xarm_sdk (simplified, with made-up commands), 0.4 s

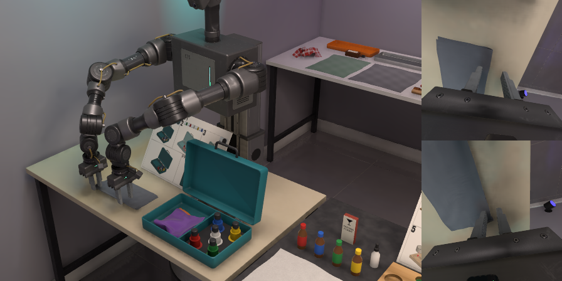R 597 -126 32, -3 -1 -100, 99 12 -3, 22. L 573 56 49, -4 0 -100, 99 10 -3, 42. Base. Camera 1457 1598 1230, -58 -67 -47, -75 66 -2
right.set_servo_cartesian([596.9, -126.3, 32.2, -178.0, 0.1, 96.9])
right.set_gripper_position(170)
left.set_servo_cartesian([572.6, 55.7, 49.4, -178.0, -0.3, 96.0])
left.set_gripper_position(328)
base.move(0.0, 0.0, 0.0)

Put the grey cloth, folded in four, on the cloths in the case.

right.set_servo_cartesian([591.4, -135.4, 62.1, -178.0, 0.1, 96.8])
right.set_gripper_position(309)
left.set_servo_cartesian([561.1, 48.6, 74.0, -179.0, 0.1, 83.8])
left.set_gripper_position(359)
base.move(0.1, 0.0, 0.0)
